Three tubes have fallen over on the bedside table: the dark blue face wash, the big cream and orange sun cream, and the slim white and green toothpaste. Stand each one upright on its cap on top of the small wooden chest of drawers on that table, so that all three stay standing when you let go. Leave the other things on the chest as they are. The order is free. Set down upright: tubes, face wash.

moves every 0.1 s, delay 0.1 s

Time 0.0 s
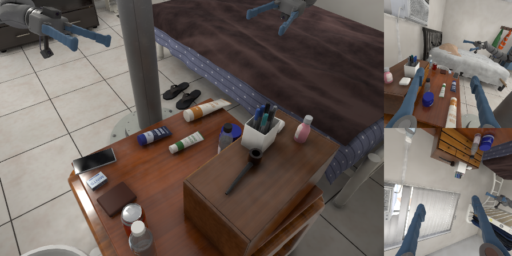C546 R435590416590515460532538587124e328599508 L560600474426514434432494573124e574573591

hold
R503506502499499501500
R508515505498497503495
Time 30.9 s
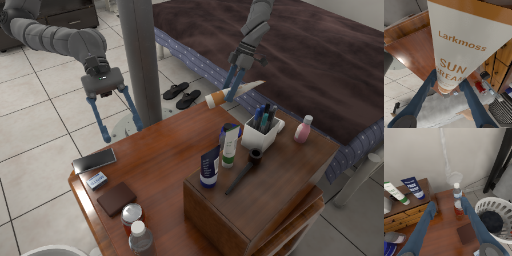C546 R458625365541554426413500451068e361596459 L535661450469588464510466407054e573574549

L556461482487530461500
L556461480488530461500
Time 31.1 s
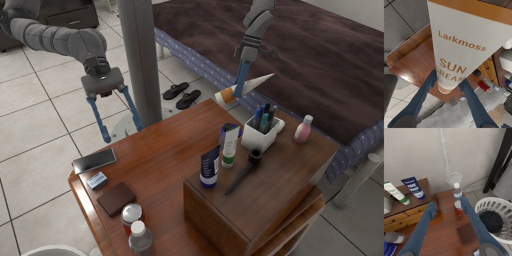C546 R458625365541554426413500451068e361596459 L543654448482591462486459410054e576570550

L555462477488530461500
L555464473488529461500
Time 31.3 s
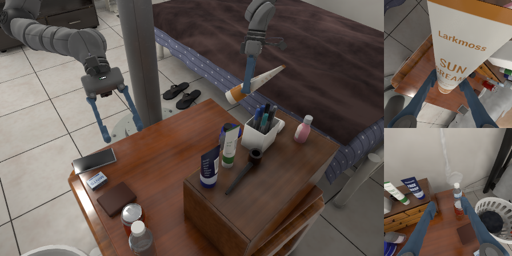C546 R458625365541554426413500451068e361596459 L552649444495590457463458417054e577567550

L553466468487529462500
L550470462487529462500
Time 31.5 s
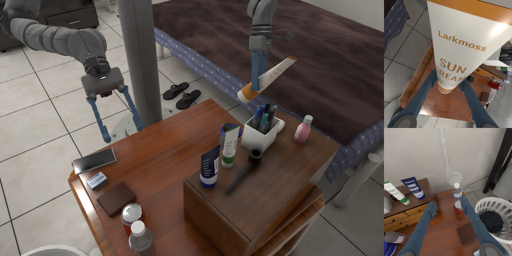C546 R458625365541554426413500451068e361596459 L561643440506587451442464427054e579565550

L547475455487529462500e499496490
L540484443488527464500e493501476
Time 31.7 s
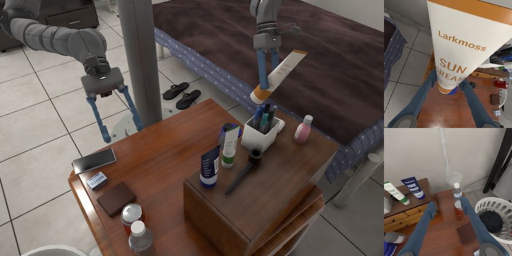C546 R458625365541554426413500451068e361596459 L569638435515581444425473440054e579563550

L534494433489524469500
L527505431492517479500
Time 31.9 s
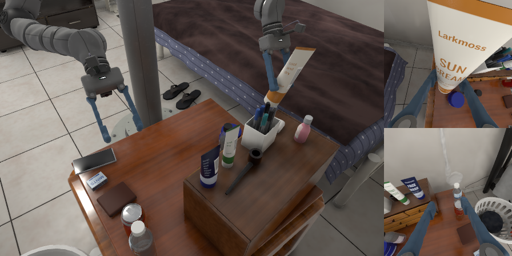C546 R458625365541554426413500451068e361596459 L576635427521574436412486455054e579563547

L523514437
L516520453498504495500
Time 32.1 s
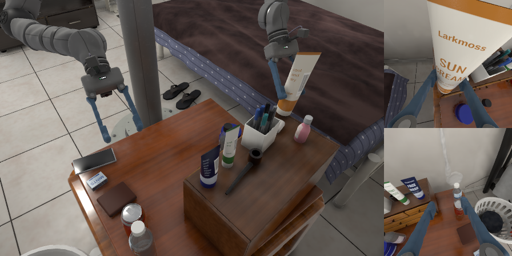C546 R458625365541554426413500451068e361597459 L581635416524567430406497466054e576564540

L510524469499501498500
L505522484
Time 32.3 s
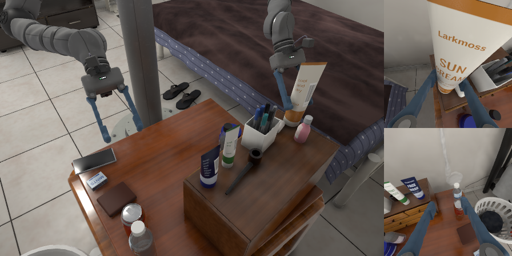C546 R458625365541554426413500451068e362597459 L584638407524565428405500469054e572565532

L502522494
hold
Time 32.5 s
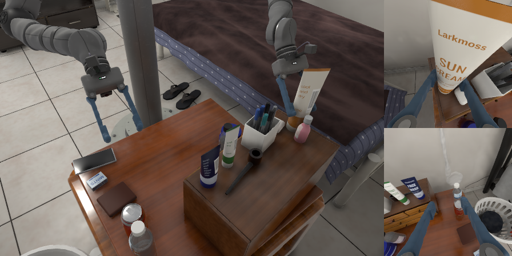C546 R458625366541554426413500451068e362597459 L585639403524564427405501470054e569566528

L500513500
hold
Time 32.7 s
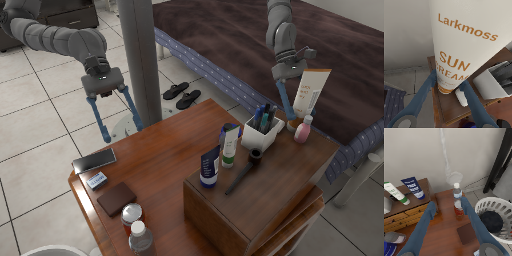C546 R458625365541554426413500451068e361597459 L586643403524564427405501470052e568567527

hold
hold
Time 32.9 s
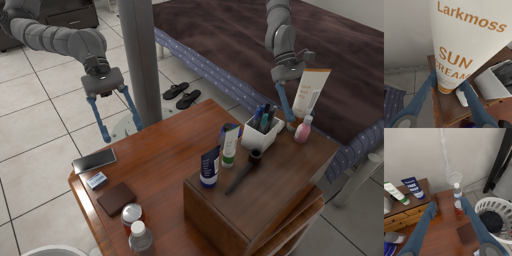C546 R458625365541554426413500451068e361596459 L586644403524564427405501469052e567568526

hold
L500500500500500500525
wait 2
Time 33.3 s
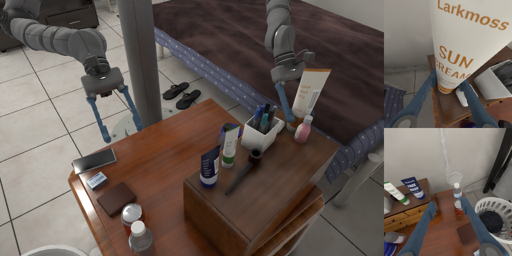C546 R458625365541554426413500451068e361596459 L586644403524564427405501469052e567568526

hold
hold
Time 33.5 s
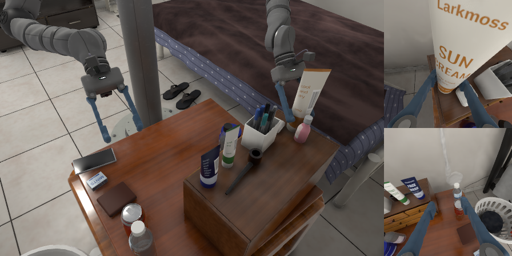C546 R458625365541554426413500451068e361596459 L586644403524564427405501469061e567568526

hold
hold
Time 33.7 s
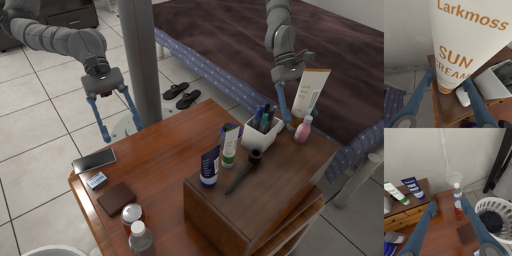C546 R458625365541554426413500451068e361596459 L586644403524564427405501469077e567568526

L498497505
L497494511
L495491516
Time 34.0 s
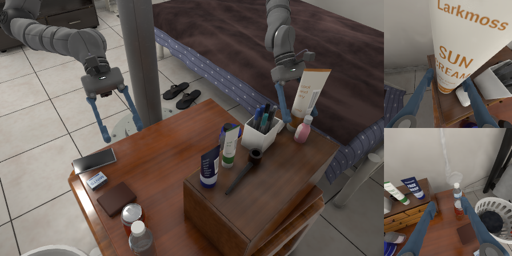C546 R458625365541554426413500451068e361596459 L585644403524564427405501469077e568568527

L494489519
L492487524
